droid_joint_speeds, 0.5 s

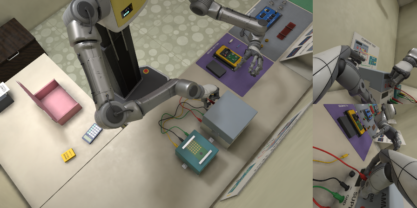R joints 50 45 -82 107 25 -36 7, 611 -60 115, 43 -7 -90, 17 99 0, 7, tips 17 35 122, 18 69 124, 7 48 69, -11 47 61. L joints 27 19 5 61 117 -76 -50, 652 156 167, -10 -95 -30, -68 29 -67, 104, tips 9 10 133, 25 -112 135, 6 -113 135, -11 -113 131. Torso joints 864. Camera 758 -590 1234, -30 30 -91, 81 59 -7

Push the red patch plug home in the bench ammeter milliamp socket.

[-0.24, -0.07, 0.11, 0.01, -0.56, -0.08, 0.00, 0.93, 0.000, 0.000, 0.000, 0.000, 0.000, 0.000, 0.000, 0.000, 0.010, 0.000, -0.004, 0.014, 0.00, 0.00, 0.00, 0.00, 0.00, 0.00, 0.00, 0.00, 0.000, 0.000, 0.000, 0.000, 0.000, 0.000, 0.000, 0.000, 0.000, 0.000, 0.000, 0.000, 0.000]
